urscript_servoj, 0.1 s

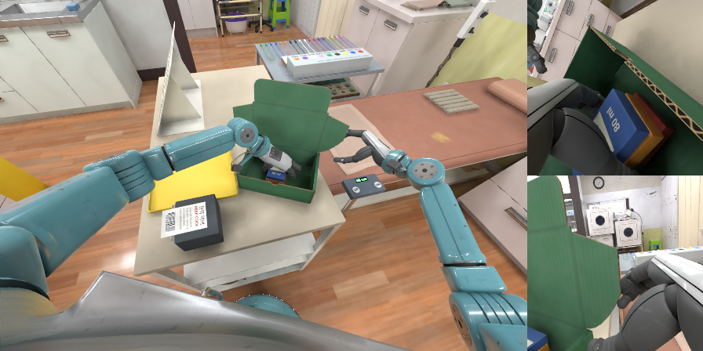R joints 32 23 -18 84 78 -42 2, 599 -122 120, 11 81 -57, 96 8 29, 53, tips 15 13 124, 21 81 125, 4 81 126. L joints 61 23 -67 75 77 -52 -60, 551 45 18, 28 -1 -96, 5 100 0, 91, tips 15 8 124, 21 -99 126, 4 -98 125. Torso joints 288. Base. Head 12 54. Camera 147 15 553, 57 12 -81, 21 -98 0
servoj([0.5613, 0.4058, -0.3081, 1.4699, 1.3661, -0.7407, 0.0325]) # right
rq_move(115) # right
set_thumb([0.015, 0.013, 0.124]) # right
set_index([0.021, 0.081, 0.125]) # right
set_middle([0.004, 0.081, 0.126]) # right
servoj([1.0603, 0.4020, -1.1672, 1.3112, 1.3424, -0.9088, -1.0501]) # left
rq_move(14) # left
set_thumb([0.015, 0.008, 0.124]) # left
set_index([0.021, -0.099, 0.126]) # left
set_middle([0.004, -0.098, 0.125]) # left
set_torso([0.288])
set_base([0.000, 0.000, 0.0000])
set_head([0.2083, 0.9440])

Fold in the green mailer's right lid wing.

servoj([0.5039, 0.4412, -0.3171, 1.5669, 1.3142, -0.7117, 0.1245]) # right
rq_move(116) # right
set_thumb([0.015, 0.014, 0.124]) # right
set_middle([0.004, 0.080, 0.126]) # right
servoj([1.0441, 0.3925, -1.1715, 1.2887, 1.3323, -0.8836, -1.0720]) # left
rq_move(20) # left
set_thumb([0.015, 0.005, 0.124]) # left
set_middle([0.004, -0.099, 0.125]) # left
